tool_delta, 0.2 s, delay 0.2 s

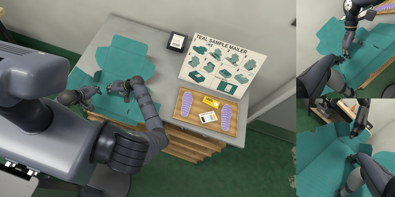R -86 1021 542, -2 100 2, -96 -3 29, 96, tips 15 -11 122, 21 106 124, 4 106 125, -13 107 122, -28 104 102. L -204 935 457, 0 100 1, -48 1 -88, 96, tips 15 12 123, 21 -106 124, 4 -106 125, -13 -107 121, -28 -104 102. Base. Camera 1856, 8 88 46, 100 -10 0

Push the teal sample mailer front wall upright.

R503496511503502500491t500503501i500500500m501491501r500499500l500500500 L503514533499499491500t500500500i500500501m500500500r500499500l500500500 B500500500
